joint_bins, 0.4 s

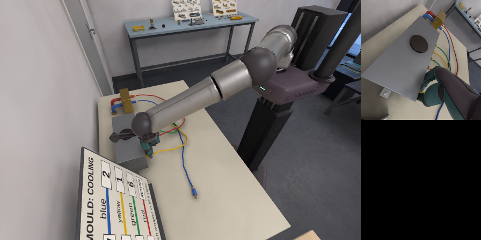R joints -35 84 -52 53 36 67 96, 662 95 58, -1 25 -97, -9 -96 -25, 7, tips 13 34 125, 25 56 126, 7 56 127, -10 43 56, -22 42 51. Torso joints 869. Base. Camera 673 516 648, -24 -67 -70, -94 35 -1

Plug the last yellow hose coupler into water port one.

126 127 127 133 129 127 125 0 128 128 128 128 128 128 128 128 128 128 128 128 128 128 128 128 128 128 128
